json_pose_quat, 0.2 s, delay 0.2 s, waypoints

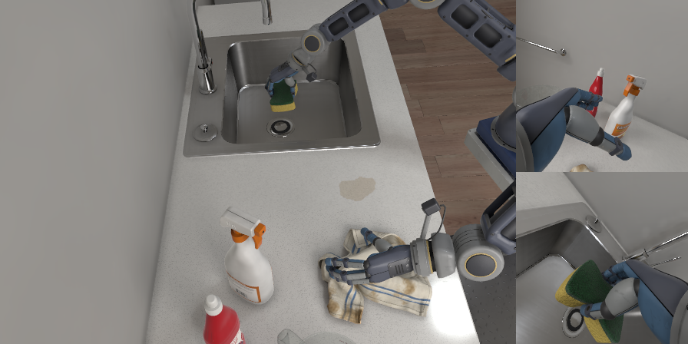R 739 -536 1081, 0 0 -100, 94 -35 0, 41, tips 13 8 105, 17 62 105, 3 62 105, -11 67 102. L 799 130 1262, 46 -79 -39, -87 -48 -6, 81, tips 13 10 103, 18 -89 104, 3 -90 105, -10 -90 102. Camera 1015 553 2028, -10 -65 -75, -96 25 -9
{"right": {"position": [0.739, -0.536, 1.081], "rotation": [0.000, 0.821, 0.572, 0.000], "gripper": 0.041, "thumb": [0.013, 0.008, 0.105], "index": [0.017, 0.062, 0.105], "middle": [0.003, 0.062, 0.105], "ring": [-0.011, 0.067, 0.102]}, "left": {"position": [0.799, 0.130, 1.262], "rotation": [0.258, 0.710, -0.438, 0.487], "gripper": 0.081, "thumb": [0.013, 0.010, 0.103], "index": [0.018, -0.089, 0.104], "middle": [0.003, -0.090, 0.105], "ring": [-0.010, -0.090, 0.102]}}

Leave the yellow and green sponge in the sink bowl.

{"right": {"position": [0.740, -0.555, 1.032], "rotation": [0.000, 0.831, 0.557, 0.003], "gripper": 0.025, "thumb": [0.013, 0.018, 0.104], "index": [0.017, 0.057, 0.104], "middle": [0.003, 0.058, 0.104], "ring": [-0.011, 0.065, 0.102]}, "left": {"position": [0.799, 0.130, 1.261], "rotation": [0.259, 0.711, -0.434, 0.489], "thumb": [0.013, 0.011, 0.103], "index": [0.018, -0.088, 0.105]}}
